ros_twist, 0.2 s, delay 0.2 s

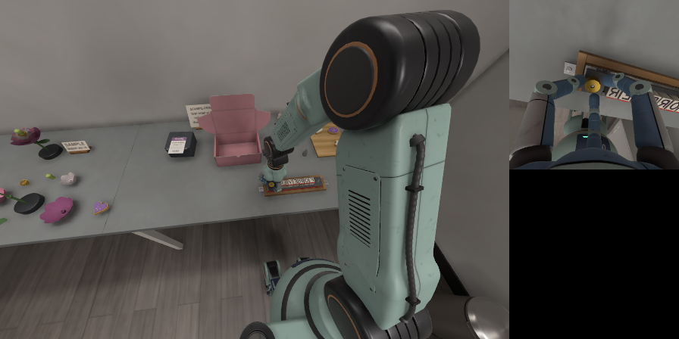R 377 94 48, -1 -1 -100, -23 -97 1, 30, tips 0 -23 147, 20 11 146, -20 12 147. Base. Head -6 57. Camera 41 203 700, 54 -5 -84, -10 -100 0

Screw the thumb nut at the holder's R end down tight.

twist: {linear: {x: -0.005, y: 0.000, z: 0.001}, angular: {x: 0.00, y: 0.00, z: 0.74}}
gripper: {position: 0.030}
thumb: {thumb_x: 0.000, thumb_y: 0.000, thumb_z: 0.000}
index: {index_x: 0.000, index_y: 0.000, index_z: 0.000}
middle: {middle_x: 0.000, middle_y: 0.000, middle_z: 0.000}
cmd_vel: {linear: {x: 0.000, y: 0.000}, angular: {z: 0.00}}
head: {pan: 0.00, tilt: 0.00}
